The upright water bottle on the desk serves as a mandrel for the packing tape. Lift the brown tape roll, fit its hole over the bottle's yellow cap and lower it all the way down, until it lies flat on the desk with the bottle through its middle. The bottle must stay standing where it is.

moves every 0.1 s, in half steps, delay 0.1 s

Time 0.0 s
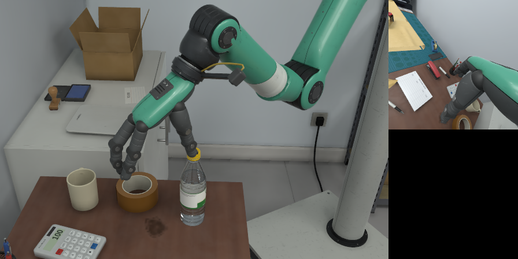C532 R485622413500600500412500453119t521486652i530630654m506630655

hold
Rt500498500i500503499m500501500
Rt500490496i500512494m500507496
Rt499481490i500521487m500515490
Rt501475483i500525481m500526482
Rt501479483i500520481m500524481
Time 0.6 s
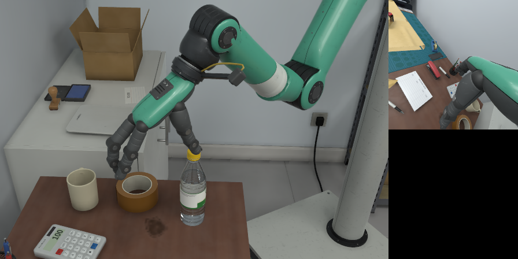C532 R485622413500600500412500453119t521477648i530639650m506637651

Rt500487488i500512488m500515487
Rt496494494i500505494m500506493
Rt499497497i500502498
Rt501500499i500499501m500499501
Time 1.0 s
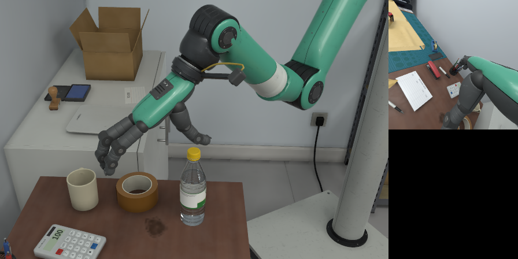C532 R485622413500600500412500453119t520456631i530659631m506660632

R497500506498502500500t502506504i500493507m500493507
R491500515496504500500t501511510i500488511m500488511
R481502532490506499500t500512510i500487511m500488511
R469504549484512500500t500511509i500488510m500488510
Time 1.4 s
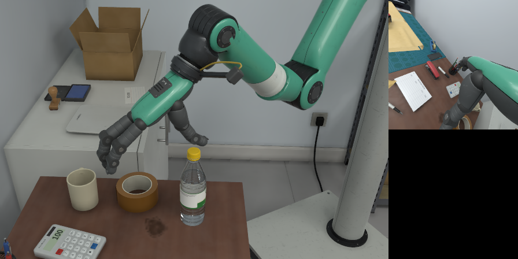C532 R483622415500600498411499454119t522463637i530651639m506652640

R461510568478516500500t500510506i500494504m500495504
R458518583472518499500t500505504i500499500m500499500
R457526591470520499500t500499499i500495501m500498500
R461536590470522499500t500493496i500498502m500498502
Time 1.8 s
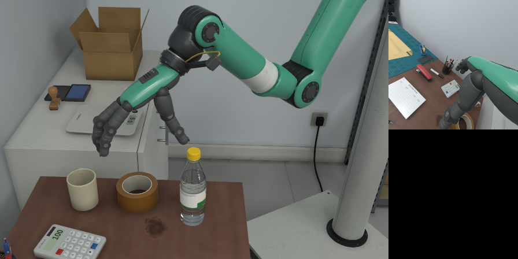C532 R474625431499598479406492467119t522474645i530644645m506645645

R467546588472522499500t500497497i500498502
R473552585472522501500t500503501
R478558583472522501500t500504502m500499500
R484564580470522501500t500505503
